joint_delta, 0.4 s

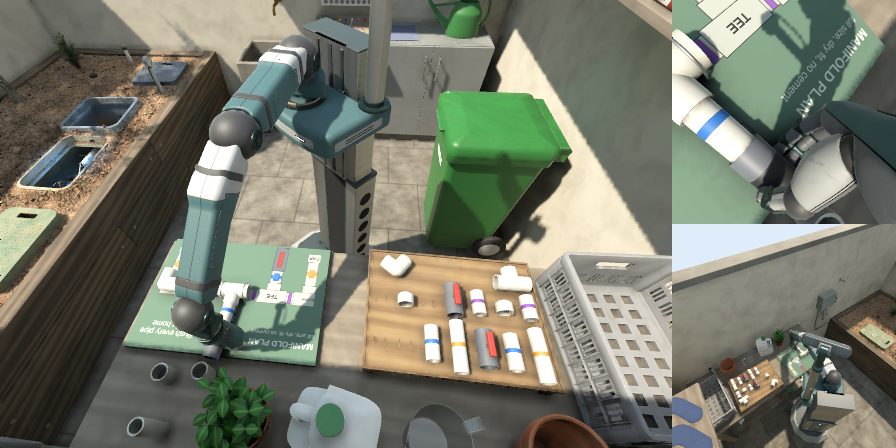R joints -31 83 47 50 -100, 613 297 927, 40 -45 -80, -52 60 -60, 35, tips 16 22 124, 23 72 125, 6 71 125. Torso joints 877. Base. Camera 537 697 1732, -39 -47 -79, -75 67 -2

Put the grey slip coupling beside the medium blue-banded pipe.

R501490521490499485t502513497i500493498m500493498
